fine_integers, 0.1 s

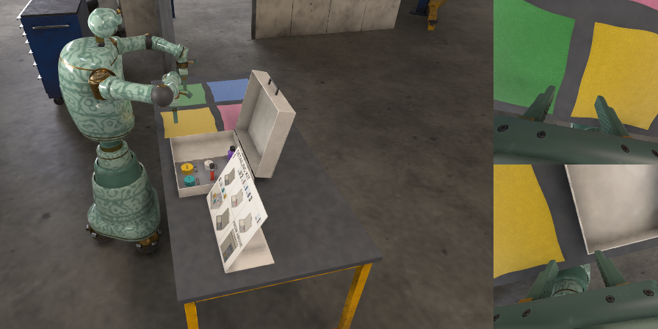R 371 -154 160, -1 -1 -100, -5 -100 1, 61. L 463 220 156, 0 0 -100, -2 -100 0, 66. Base. Camera 292 -1871 1160, 21 76 -61, 97 -25 1
37053,-15361,16005,31324,-756,-176,6139,46284,22014,15579,-31389,295,63,6604,0,0,0

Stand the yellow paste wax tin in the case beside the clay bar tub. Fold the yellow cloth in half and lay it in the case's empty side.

36684,-10238,14661,31415,-483,-180,6139,48906,17968,14028,-31394,158,-66,6204,-9,-7,-1
